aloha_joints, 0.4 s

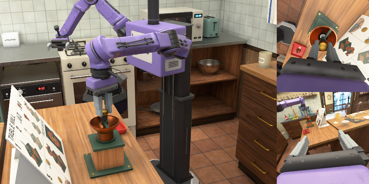R joints 151 27 -38 105 113 -118 74, 467 -368 242, 48 88 -7, 88 -48 1, 94. L joints 115 42 53 38 79 114 52, 612 500 209, 0 0 -100, 99 15 0, 27. Torso joints 766. Base. Camera 1027 1376 650, -50 -79 -36, -84 54 -2
[2.016, 0.731, 0.926, 0.667, 1.377, 1.991, 0.907, 0.29, 2.643, 0.472, -0.669, 1.839, 1.974, -2.061, 1.288, 1.00, 0.766, 0.000, 0.000, 0.000]

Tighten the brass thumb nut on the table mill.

[2.020, 0.720, 0.897, 0.656, 1.405, 1.988, -0.163, 0.00, 2.643, 0.473, -0.669, 1.838, 1.974, -2.061, 1.288, 1.00, 0.766, 0.000, 0.000, 0.000]
